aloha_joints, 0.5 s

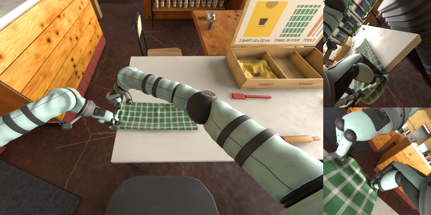R joints 86 -3 -64 43 102 -61 -20, 508 219 778, 0 0 -100, 2 100 0, 0, tips 11 34 105, 19 36 103, 3 42 107. L joints 34 70 -35 114 118 -71 -35, 404 221 778, -1 -3 -100, 0 100 -3, 0, tips 11 -31 105, 15 -40 104, 4 -43 105. Torso joints 179. Base. Head 0 46. Camera 179 2 1281, 53 0 -85, 0 -100 0
[0.589, 1.215, -0.616, 1.996, 2.067, -1.239, -0.614, 0.00, 0.011, -0.031, 0.105, 0.015, -0.040, 0.104, 0.004, -0.043, 0.105, 1.494, -0.053, -1.124, 0.747, 1.786, -1.062, -0.350, 0.00, 0.011, 0.034, 0.105, 0.019, 0.036, 0.103, 0.003, 0.042, 0.107, 0.179, 0.000, 0.000, 0.000, -0.001, 0.800]

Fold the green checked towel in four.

[0.500, 1.195, -0.545, 1.939, 2.178, -1.208, -0.788, 0.00, 0.014, -0.049, 0.099, 0.017, -0.032, 0.101, 0.004, -0.038, 0.103, 1.546, -0.078, -1.232, 0.683, 1.867, -0.978, -0.343, 0.00, 0.014, 0.049, 0.099, 0.017, 0.031, 0.101, 0.004, 0.034, 0.103, 0.179, 0.000, 0.000, 0.000, -0.001, 0.800]
